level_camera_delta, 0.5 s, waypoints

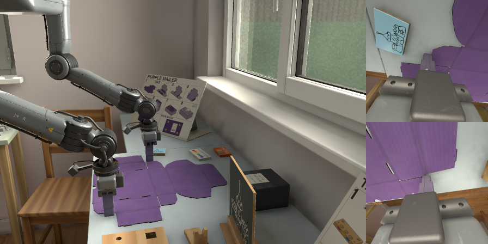R -216 513 828, 0 100 0, 23 0 -97, 0. L -137 513 1212, 0 100 0, 23 0 -97, 0. Base. Camera 525, 0 29 96, 100 1 0

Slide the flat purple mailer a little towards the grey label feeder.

R500498500500500500500 L483471461500500500540 B501500500
